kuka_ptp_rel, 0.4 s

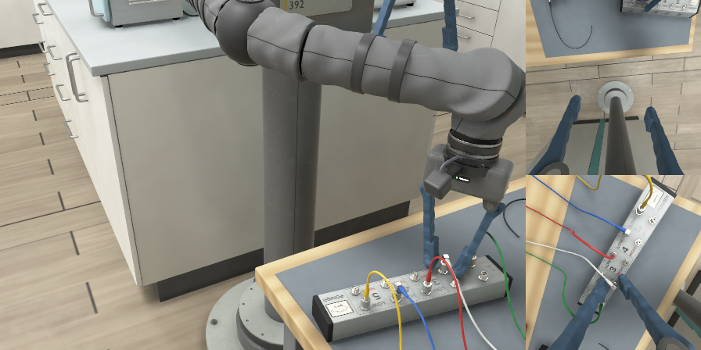R joints 84 13 -89 51 -132 105 63, 693 -130 55, 4 -7 -100, -85 -53 0, 20. L joints 113 19 -92 106 -102 109 -142, 416 2 262, 0 0 -100, -24 -97 0, 124. Camera 1102 -607 546, -77 37 -52, 43 90 -1

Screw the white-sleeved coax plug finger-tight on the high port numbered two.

R: PTP_REL {A1 0.97, A2 2.62, A3 -2.21, A4 4.20, A5 4.26, A6 -4.62, A7 -26.95}
